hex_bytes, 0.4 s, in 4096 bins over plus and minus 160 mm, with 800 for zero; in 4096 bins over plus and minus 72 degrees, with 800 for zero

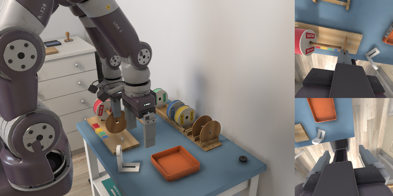R -40 438 687, 0 100 0, 49 0 -87, 94. L -145 554 1016, 0 100 0, 49 0 -87, 2. Base. Camera 681, -2 44 90, 100 5 0

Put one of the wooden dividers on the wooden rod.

8008008008008008000008076868077F78087FAFEB800800800
